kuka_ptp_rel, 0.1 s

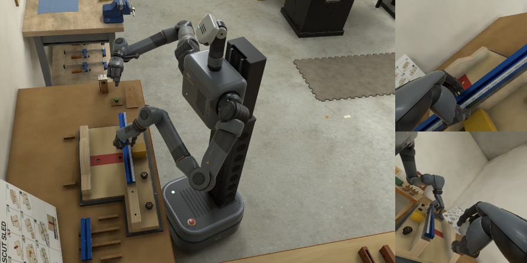R joints -52 66 28 113 -21 58 78, 372 -348 208, 39 55 -74, 42 61 67, 20, tips 17 21 124, 26 71 125, 6 44 75, -13 40 67. L joints 40 33 -62 128 19 -91 66, 453 -37 111, 0 -2 -100, -95 30 0, 31, tips 17 -23 123, 26 -71 124, 6 -71 124, -14 -43 56. Torso joints 651. Base. Camera 848 1090 1454, -39 -57 -72, -87 49 8

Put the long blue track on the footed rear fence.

R: GRIP(20.4)
L: PTP_REL {A1 -0.17, A2 0.04, A3 -0.18, A4 -0.13, A5 -0.25, A6 0.27, A7 0.02}
L: GRIP(16.1)
